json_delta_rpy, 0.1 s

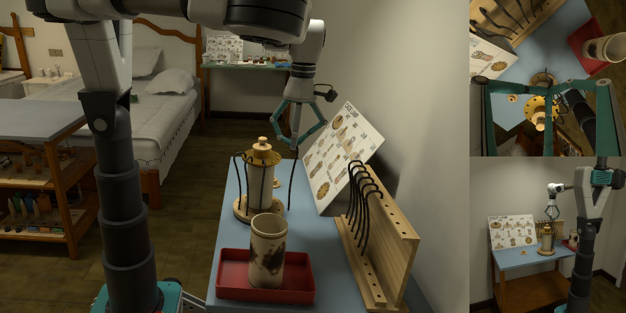R 488 -38 244, -2 -2 -100, -94 -33 2, 0, tips 0 -6 163, 4 5 166, -5 5 165. Base. Camera 338 -847 601, 0 91 -42, 100 2 2

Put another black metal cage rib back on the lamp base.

{"arm": {"position": {"x": -4.5, "y": 4.3, "z": -7.4}, "rotation": {"roll": -0.1, "pitch": 0.3, "yaw": 1.4}, "grip": 0.12}}
